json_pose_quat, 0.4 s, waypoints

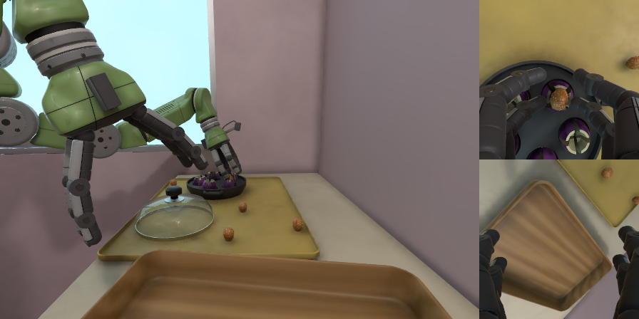R 425 -123 177, 35 13 -93, 80 47 37, 126, tips 18 -74 147, 18 74 147, -18 74 147, -18 -74 147. L 617 328 77, 38 -24 -89, -33 -94 12, 29, tips 18 23 147, 18 -22 147, -18 -22 147, -18 22 147. Base. Camera 476 -438 272, 21 96 -20, 98 -21 -2
{"right": {"position": [0.425, -0.123, 0.177], "rotation": [0.122, 0.491, 0.850, 0.146], "gripper": 0.126, "thumb": [0.018, -0.074, 0.147], "index": [0.018, 0.074, 0.147], "middle": [-0.018, 0.074, 0.147], "ring": [-0.018, -0.074, 0.147]}, "left": {"position": [0.617, 0.328, 0.077], "rotation": [0.094, 0.962, -0.150, 0.210], "gripper": 0.029, "thumb": [0.018, 0.023, 0.147], "index": [0.018, -0.022, 0.147], "middle": [-0.018, -0.022, 0.147], "ring": [-0.018, 0.022, 0.147]}, "base": [0.000, 0.000, 0.000]}

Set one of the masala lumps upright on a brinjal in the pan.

{"left": {"position": [0.617, 0.329, 0.076], "rotation": [0.093, 0.962, -0.148, 0.210], "gripper": 0.014, "thumb": [0.018, 0.014, 0.147], "index": [0.018, -0.014, 0.147], "middle": [-0.018, -0.015, 0.147], "ring": [-0.018, 0.014, 0.147]}}
